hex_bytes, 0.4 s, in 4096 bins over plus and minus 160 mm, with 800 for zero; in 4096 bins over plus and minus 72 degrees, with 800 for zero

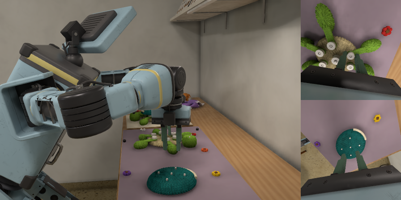R 56 302 799, 0 100 0, 97 0 -23, 30. L 92 386 1188, 0 100 0, 99 0 -13, 25. Base. Camera 440, -1 19 98, 100 3 0

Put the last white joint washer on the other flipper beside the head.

800800800800800800BB1802803767800800800E4B800800800
